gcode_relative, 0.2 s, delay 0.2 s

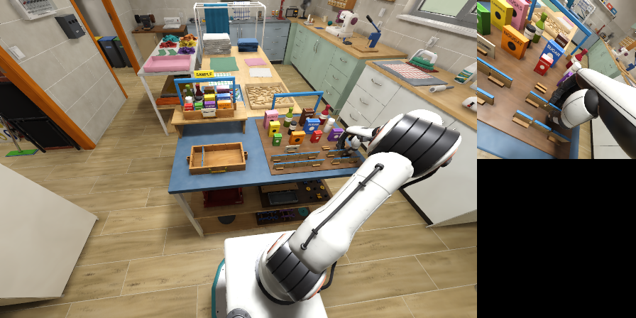R 553 -494 51, 2 1 -100, 100 0 2, 14, tips 21 49 176, 34 84 178, 9 84 178, -14 57 94, -30 56 85. Base. Camera 18 145 687, 64 -7 -76, -11 -99 0

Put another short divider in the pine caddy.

G91 G1 X0.0 Y0.0 Z0.0 A0.0 B0.0 C0.0 S0.2
M100 (thumb) 0.1 2.2 0.1
M100 (index) 0.0 -3.3 0.1
M100 (middle) 0.0 -4.2 0.1
